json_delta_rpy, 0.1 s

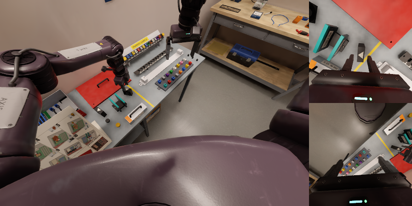R 536 -203 339, 0 0 -100, 0 100 0, 110. L 595 107 95, 0 0 -100, 94 -35 0, 41. Base. Camera 123 -12 664, 48 -8 -87, -17 -99 0

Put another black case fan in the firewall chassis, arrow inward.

{"left": {"position": {"x": 0.2, "y": 0.3, "z": -0.5}}}
